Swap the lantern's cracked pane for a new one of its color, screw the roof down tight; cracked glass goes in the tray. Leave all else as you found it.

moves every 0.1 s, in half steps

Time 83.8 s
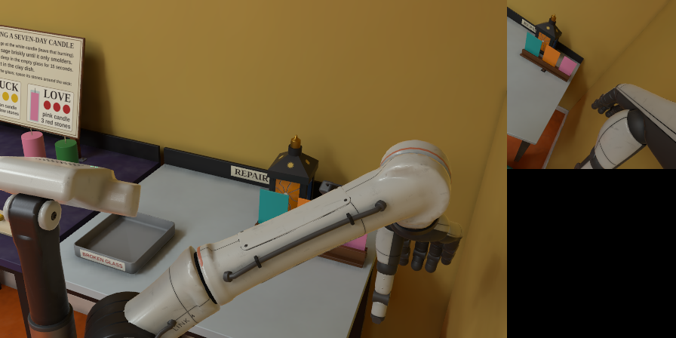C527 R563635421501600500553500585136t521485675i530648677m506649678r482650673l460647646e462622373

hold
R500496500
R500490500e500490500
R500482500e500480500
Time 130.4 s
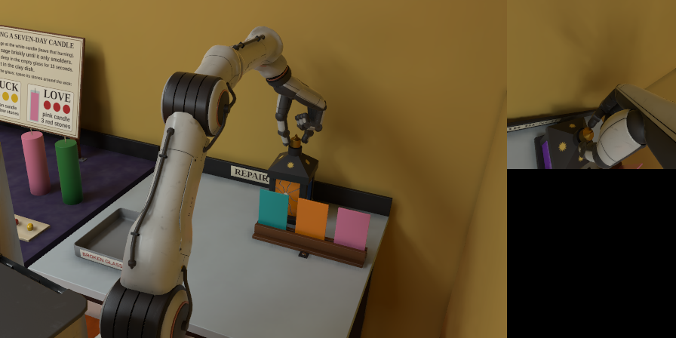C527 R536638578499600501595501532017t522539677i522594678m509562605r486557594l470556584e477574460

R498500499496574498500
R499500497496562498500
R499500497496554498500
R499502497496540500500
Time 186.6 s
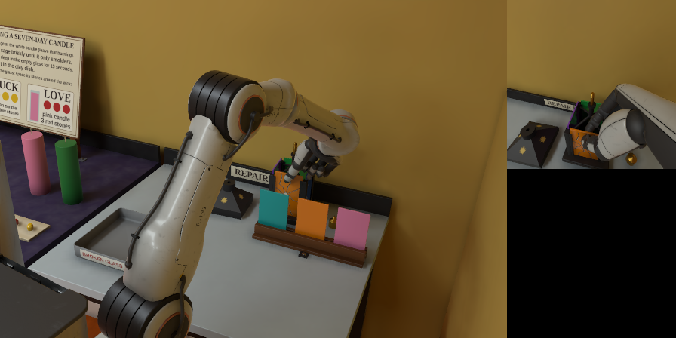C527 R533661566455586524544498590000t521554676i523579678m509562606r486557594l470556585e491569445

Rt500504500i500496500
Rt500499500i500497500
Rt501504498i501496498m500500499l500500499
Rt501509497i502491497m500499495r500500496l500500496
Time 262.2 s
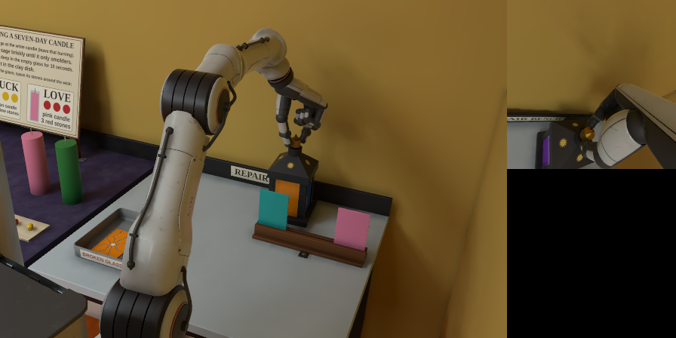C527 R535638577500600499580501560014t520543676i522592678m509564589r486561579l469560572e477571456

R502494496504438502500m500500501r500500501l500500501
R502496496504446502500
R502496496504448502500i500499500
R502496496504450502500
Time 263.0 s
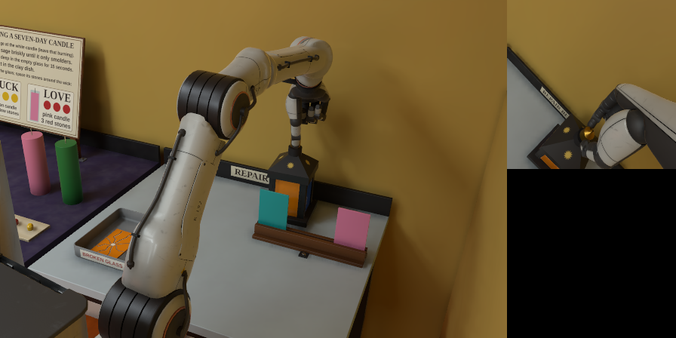C527 R536638577500600500512500599014t520543676i522592678m509564590r486560580l468560573e486571453

R501498498501444503500
R499498497501440503500
R502498496501436503500
R500496496501440503500
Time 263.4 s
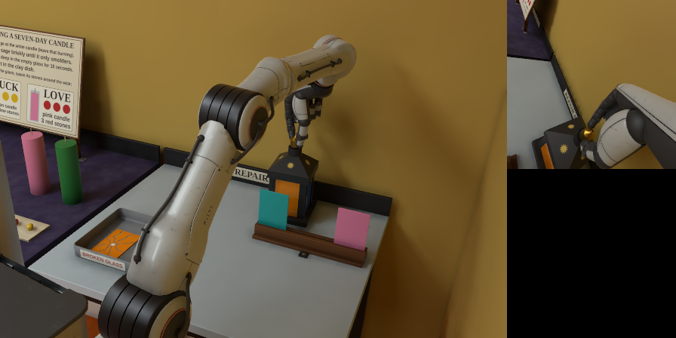C527 R536638577501600500473500596014t520543676i522592678m509564590r486560580l468560573e495580461

R502498496501452503500
R499498497499458502500
R499498497498468504500
R499500497498484504500i500498499
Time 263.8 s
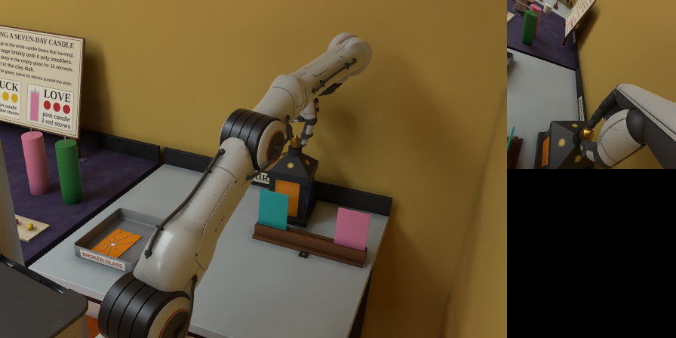C527 R536638577501600500439500580014t520543676i522592678m509564590r486560580l468560573e503595470

R498500495i500499500
Ri500499500
hold
hold
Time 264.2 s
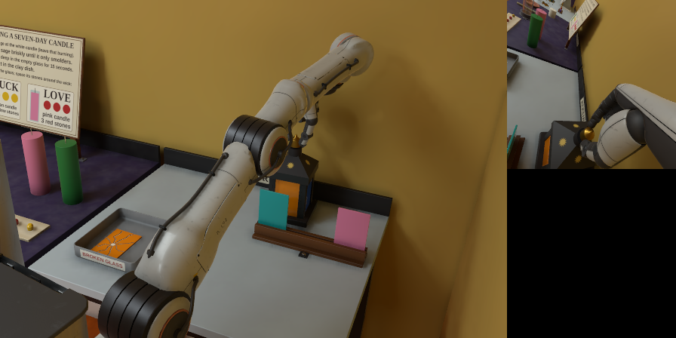C527 R536638577500600500438500579014t520543676i521592678m509564590r486560580l468560573e503597471

hold
hold
Ri500498499
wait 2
Ri500498500
Rt502499501i500502500m500498512r500497510l501496509
Rt502502501i500503501m500498515r500497513l502496512
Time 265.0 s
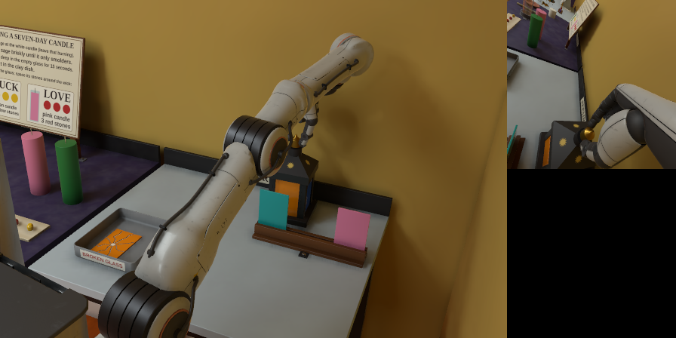C527 R536638577500600500438500579013t520543676i521592677m509563593r486559583l469558575e504597471

Rl501497510
Rt500504500
Rt500504500
Rt500504500
Rt500501499i500497499
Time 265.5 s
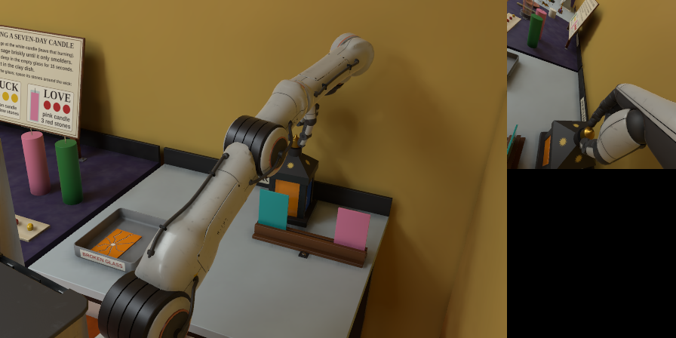C527 R536638577500600500438500579011t522546677i522595678m509562605r486557593l469555585e504597471

R499498497500504500500t500505498i500492498m500500498r500500498l501500498
R498498499500506500500t501510497i502488497m500500495r500500496l501501496
R498498499501518498500t501513496i502486496r500500496
R499498497501534498500i502488497m500500495r500500496l501501496
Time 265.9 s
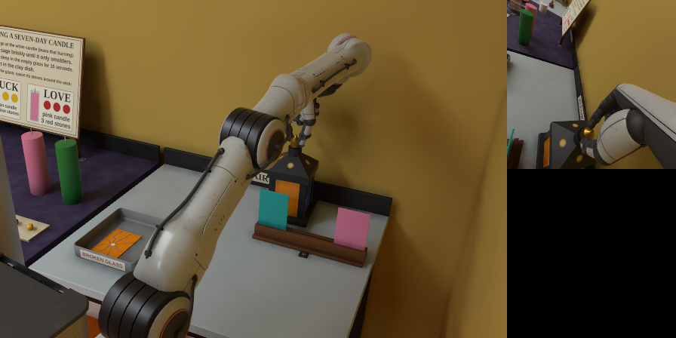C527 R536638577500600499447501585008t521547676i522591677m509562600r486557589l470556581e502592469

R497498497502544501500t501513496m500500496r500500496l501501497
R499498497503554499500m500500496r500500496l501501497
R498498499501562498500m500500496r500501496l500501497
R498498499501562498500m500500496r499501496l500500497
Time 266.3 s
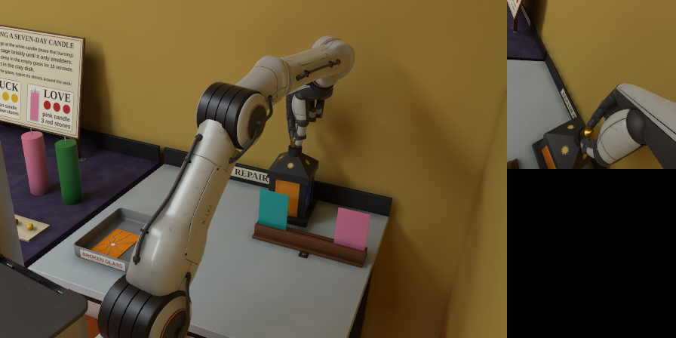C527 R536638577499600499486501599008t521547676i522591677m510562595r486558585l470558577e492577458

R498498499501558498500m500500496r499501496l500501497
R498498499502554496500m500500496r499501496l500501497
R500498500500552496500
R500498500499548497500t502513496m500502498r500502498l500501498
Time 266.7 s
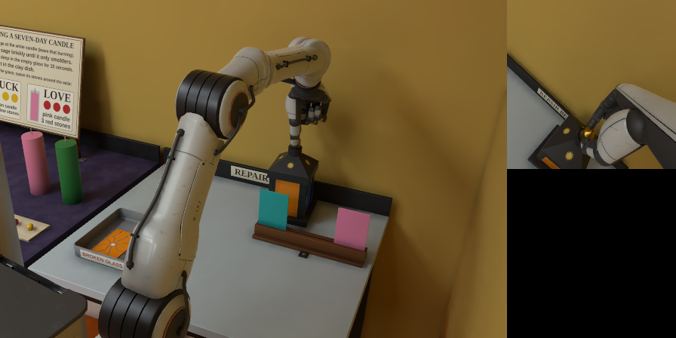C527 R535638577499600500522500598008t521547676i522590677m510562590r486559581l469559574e484570452

R501498498499548497500
R501500498499550497500
R500500500499550497500
R501500498499552497500
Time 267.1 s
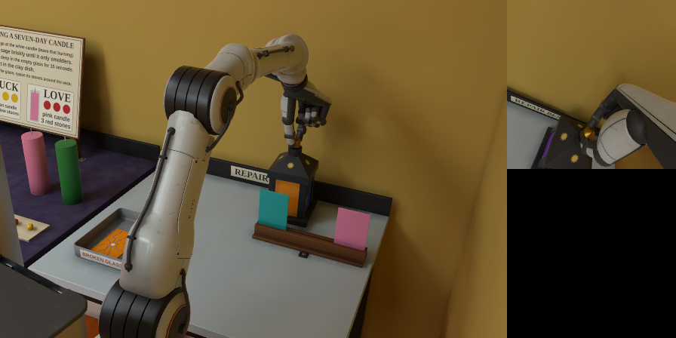C527 R535638577499600500557500582009t522547676i522590677m510564589r486560580l469559572e480569452

R501500498499558497500
R500500500497568497500
R500500500496578498500
R500500500496582498500
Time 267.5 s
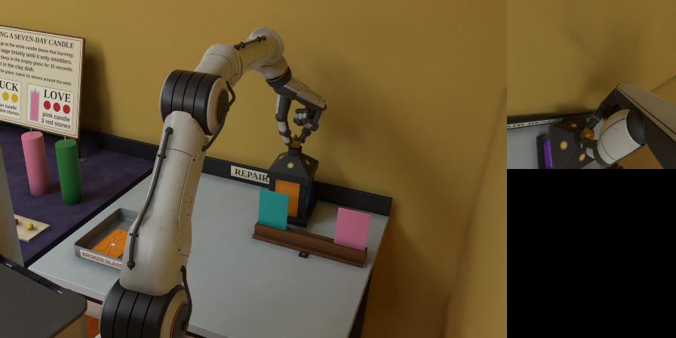C527 R535638578499600501593501537009t521547676i522590677m510564589r486560580l469559572e477572459

R500498500496578498500
R501498498496568498500
R501498498496558498500
R501498498496546498500t504514496i501490497r499501499
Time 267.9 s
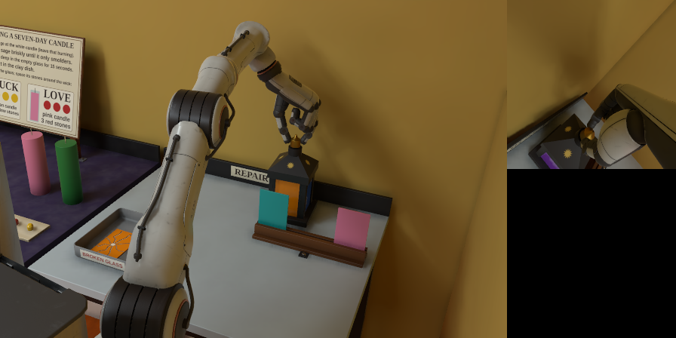C527 R535638578500600501599500489009t521547676i522590677m510564589r486560580l469559572e477586474

R501500498497524501500
hold
hold
hold
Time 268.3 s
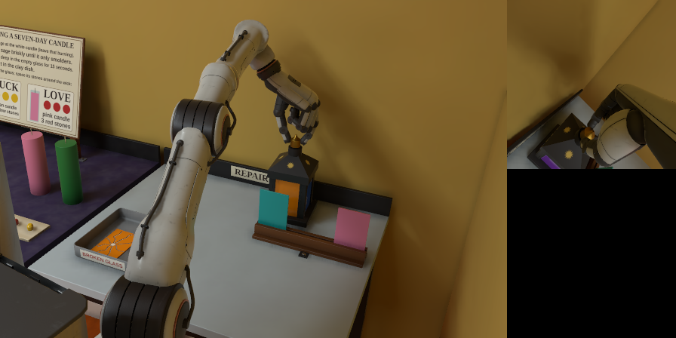C527 R535638578500600500598500482009t521547676i522590677m510564589r485561579l469560572e477592479

Rt502509498i501493499
R500498496500498500500t500502500i500498500
R500498496500494500500t500499500i500501500
R502500496500486500500t500499500i500501500
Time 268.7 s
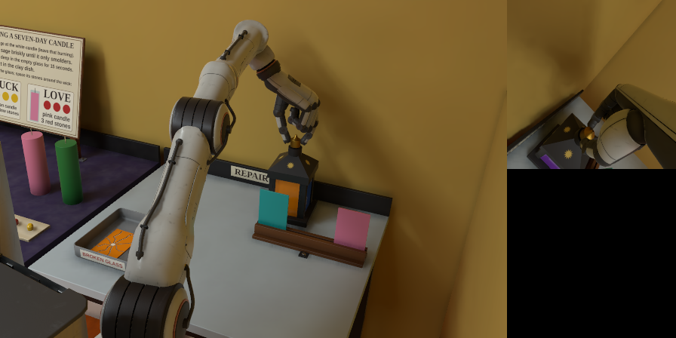C527 R535638578500600500599500486011t521545676i522592678m510564589r485561579l469560572e477591478

R502500496500468500500
R502498495500450500500
R501496494502436501500
R501496494504426502500
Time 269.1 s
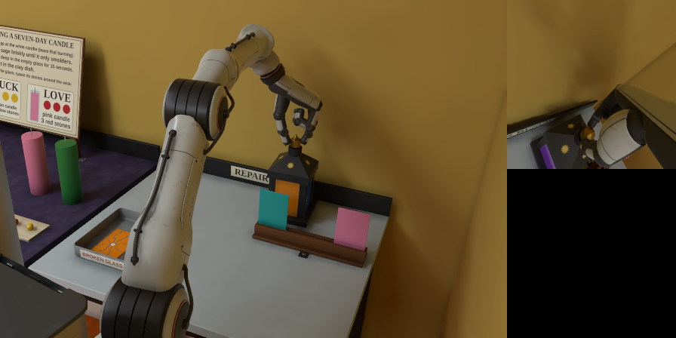C527 R535639578500600498596501527012t522544676i522592678m510564589r485561579l469560572e476579467

R502496495504422502500i500499499
R502496496504422500500t499501499
R502496496504428500500r501500500l499500500
R502494495504438502500i500499500
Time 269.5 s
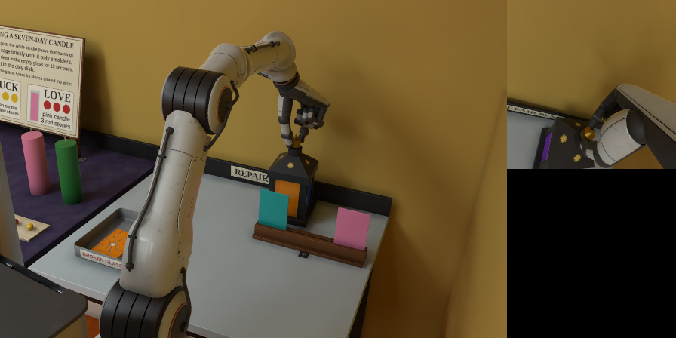C527 R535639577501600498567501574012t521545676i522592677m510564589r486561579l468560572e478570454

R502494496504444502500
R501494498505448502500
R502496496504452502500i500498500r499500500l501500500
R502496496504452502500t500501500
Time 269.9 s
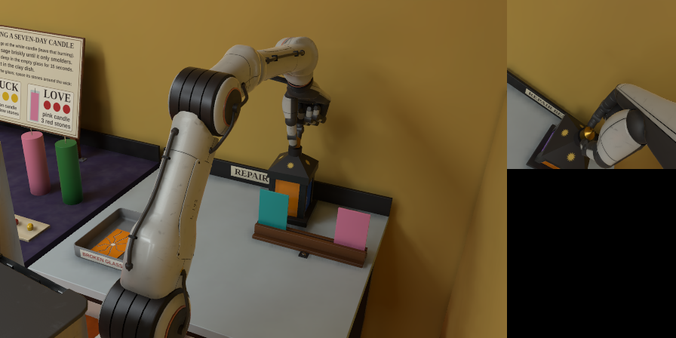C527 R535638577501600499534500594012t521545675i522592677m510564589r486561579l468560572e482569452

R501498498503452503500
R502498496501450503500
R502498496501448503500
R501496498501446503500i501498500
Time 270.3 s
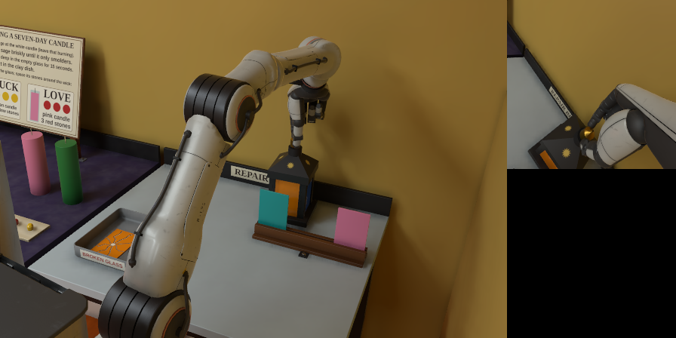C527 R536638577501600500496501600012t521545676i522592677m510564589r486561579l468560572e487573454

R501496498501440503500
R502498496501434503500i501498499
R500498496501440503500i500498499
R500498496501452503500t501501500
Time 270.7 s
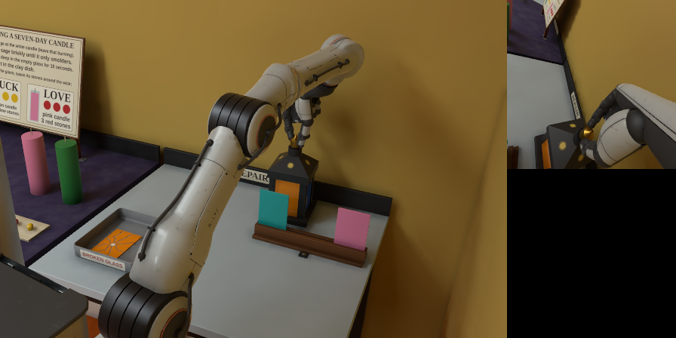C527 R536638577501600500454500589011t521545676i522591677m510564589r486561579l468560572e497584463

R499498497498458504500
R499498497498468504500
R500500496499484502500t500501500
hold
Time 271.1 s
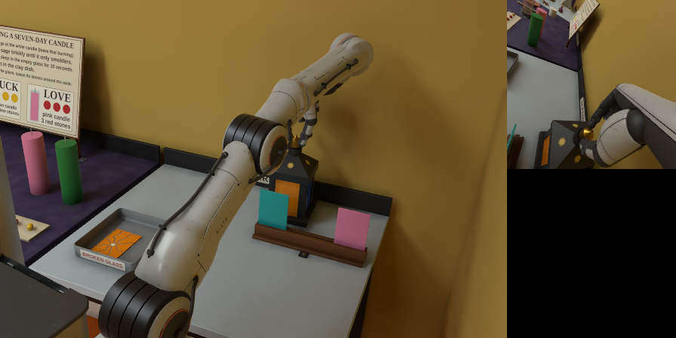C527 R536638577501600501438500578012t522545676i522591677m510564589r486561579l468560572e503596471

hold
Rt499501500
Rt500502500i500499500m499498515r500497514l502496512
Rt501508498i501494499m499498512r500497511l502497509
